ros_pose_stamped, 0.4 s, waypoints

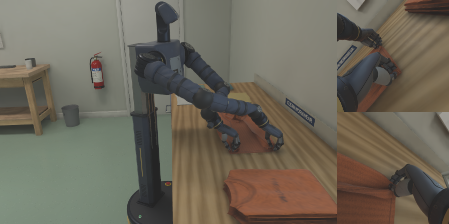R 653 0 817, -1 0 -100, 97 26 -1, 0, tips 17 44 121, 20 60 125, 4 59 124, -12 54 122, -28 56 109. L 465 -107 818, 7 2 -100, -97 -25 -7, 1, tips 17 -43 121, 21 -58 124, 4 -58 124, -12 -55 122, -28 -57 110. Base. Camera 789 -1356 1490, -45 83 -34, 89 46 -4
right_pose: {position: {x: 0.6525, y: 0.0005, z: 0.8172}, orientation: {x: -0.609, y: -0.793, z: 0.005, w: 0.005}}
right_gripper: {position: 0.0002}
right_thumb: {thumb_x: 0.0165, thumb_y: 0.0440, thumb_z: 0.1215}
right_index: {index_x: 0.0202, index_y: 0.0595, index_z: 0.1252}
right_middle: {middle_x: 0.0041, middle_y: 0.0588, middle_z: 0.1245}
right_ring: {ring_x: -0.0124, ring_y: 0.0542, ring_z: 0.1219}
right_little: {little_x: -0.0279, little_y: 0.0559, little_z: 0.1092}
left_pose: {position: {x: 0.4651, y: -0.1066, z: 0.8176}, orientation: {x: -0.791, y: 0.611, z: -0.022, w: 0.028}}
left_gripper: {position: 0.0006}
left_thumb: {thumb_x: 0.0167, thumb_y: -0.0425, thumb_z: 0.1211}
left_index: {index_x: 0.0213, index_y: -0.0577, index_z: 0.1242}
left_middle: {middle_x: 0.0038, middle_y: -0.0585, middle_z: 0.1240}
left_ring: {ring_x: -0.0125, ring_y: -0.0555, ring_z: 0.1218}
left_little: {little_x: -0.0279, little_y: -0.0571, little_z: 0.1095}
base: {forward: 0.0000, left: 0.0000, turn_left: 0.000}

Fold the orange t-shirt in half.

right_pose: {position: {x: 0.6520, y: 0.0113, z: 0.8437}, orientation: {x: -0.609, y: -0.793, z: 0.006, w: 0.006}}
right_gripper: {position: 0.0000}
right_thumb: {thumb_x: 0.0168, thumb_y: 0.0540, thumb_z: 0.1173}
right_index: {index_x: 0.0202, index_y: 0.0501, index_z: 0.1216}
right_middle: {middle_x: 0.0046, middle_y: 0.0548, middle_z: 0.1229}
left_pose: {position: {x: 0.4563, y: -0.0982, z: 0.8434}, orientation: {x: -0.788, y: 0.615, z: -0.020, w: 0.027}}
left_gripper: {position: 0.0000}
left_thumb: {thumb_x: 0.0174, thumb_y: -0.0524, thumb_z: 0.1172}
left_index: {index_x: 0.0208, index_y: -0.0500, index_z: 0.1214}
left_middle: {middle_x: 0.0040, middle_y: -0.0556, middle_z: 0.1229}
left_ring: {ring_x: -0.0125, ring_y: -0.0555, ring_z: 0.1217}
left_little: {little_x: -0.0278, little_y: -0.0574, little_z: 0.1095}
base: {forward: -0.0002, left: 0.0000, turn_left: -0.001}
